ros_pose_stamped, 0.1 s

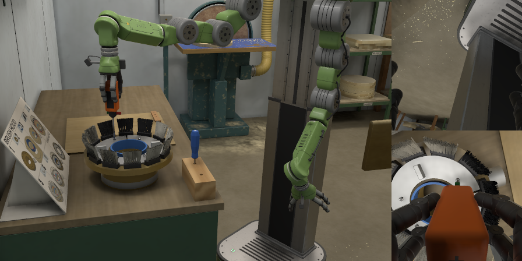R 689 -285 1124, 1 1 -100, -76 -65 -1, 35, tips 19 -24 146, 18 27 146, -18 25 145, -18 -25 146. L 88 215 643, -53 0 -85, 36 -90 -23, 126, tips 18 74 147, 18 -74 147, -18 -74 147, -18 74 147. Base. Camera 1497 944 1577, -66 -65 -37, -71 70 2
right_pose: {position: {x: 0.6895, y: -0.2847, z: 1.1242}, orientation: {x: -0.909, y: 0.416, z: -0.003, w: 0.006}}
right_gripper: {position: 0.0349}
right_thumb: {thumb_x: 0.0190, thumb_y: -0.0244, thumb_z: 0.1458}
right_index: {index_x: 0.0184, index_y: 0.0266, index_z: 0.1458}
right_middle: {middle_x: -0.0184, middle_y: 0.0253, middle_z: 0.1454}
right_ring: {ring_x: -0.0184, ring_y: -0.0250, ring_z: 0.1456}
left_pose: {position: {x: 0.0883, y: 0.2149, z: 0.6427}, orientation: {x: -0.937, y: -0.212, z: 0.270, w: 0.063}}
left_gripper: {position: 0.1261}
left_thumb: {thumb_x: 0.0184, thumb_y: 0.0740, thumb_z: 0.1466}
left_index: {index_x: 0.0184, index_y: -0.0741, index_z: 0.1465}
left_middle: {middle_x: -0.0184, middle_y: -0.0741, middle_z: 0.1465}
left_ring: {ring_x: -0.0184, ring_y: 0.0741, ring_z: 0.1465}
base: {forward: 0.0000, left: 0.0000, turn_left: 0.000}

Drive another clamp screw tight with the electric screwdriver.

right_pose: {position: {x: 0.6886, y: -0.2848, z: 1.1165}, orientation: {x: -0.909, y: 0.416, z: -0.003, w: 0.007}}
right_gripper: {position: 0.0200}
right_thumb: {thumb_x: 0.0182, thumb_y: 0.0088, thumb_z: 0.1301}
right_index: {index_x: 0.0184, index_y: -0.0181, index_z: 0.1225}
right_middle: {middle_x: -0.0184, middle_y: -0.0188, middle_z: 0.1220}
right_ring: {ring_x: -0.0184, ring_y: 0.0173, ring_z: 0.1233}
left_pose: {position: {x: 0.0882, y: 0.2151, z: 0.6427}, orientation: {x: -0.937, y: -0.213, z: 0.269, w: 0.063}}
